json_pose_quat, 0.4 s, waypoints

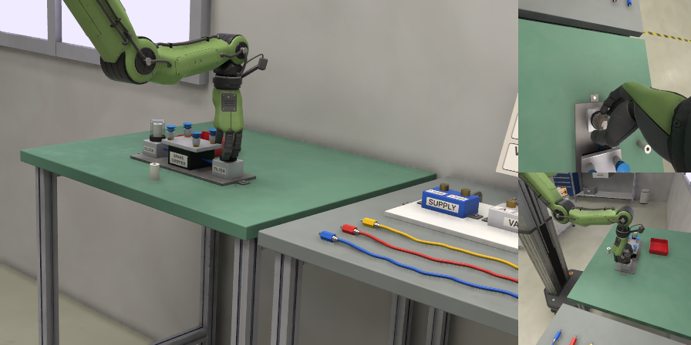R 579 -172 923, 35 44 -83, -54 -62 -56, 40, tips 21 20 124, 23 74 124, 4 76 125, -10 40 59. Base. Camera -865 -1447 1354, 75 61 -25, 64 -77 4
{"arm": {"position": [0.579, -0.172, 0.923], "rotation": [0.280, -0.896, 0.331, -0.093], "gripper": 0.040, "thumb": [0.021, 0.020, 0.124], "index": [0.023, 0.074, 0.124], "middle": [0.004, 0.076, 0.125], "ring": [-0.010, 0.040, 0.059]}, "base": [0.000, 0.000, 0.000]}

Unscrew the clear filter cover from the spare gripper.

{"arm": {"position": [0.582, -0.171, 0.922], "rotation": [0.295, -0.955, -0.036, 0.007], "gripper": 0.026, "thumb": [0.014, 0.045, 0.117], "index": [0.022, 0.065, 0.123], "middle": [0.007, 0.063, 0.122], "ring": [-0.010, 0.042, 0.056]}, "base": [0.000, 0.000, 0.001]}
